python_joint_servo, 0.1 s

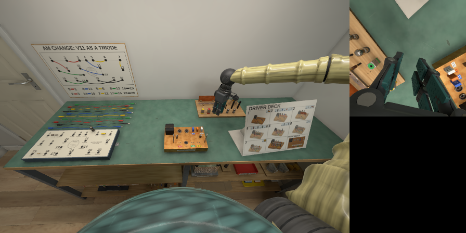R joints 134 59 33 112 -75 -68 7, 660 -407 144, -2 0 -100, -51 86 1, 30. Torso joints 649. Base. Camera 130 -16 680, 69 -13 -71, -19 -98 0
arm.servo_j([2.347, 1.038, 0.574, 1.953, -1.307, -1.185, 0.130])
arm.gripper.move(0.030)
torso.move(0.649)
base.move(0.000, 0.000, 0.000)

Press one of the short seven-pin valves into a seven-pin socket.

arm.servo_j([2.334, 1.055, 0.578, 1.892, -1.309, -1.197, -0.101])
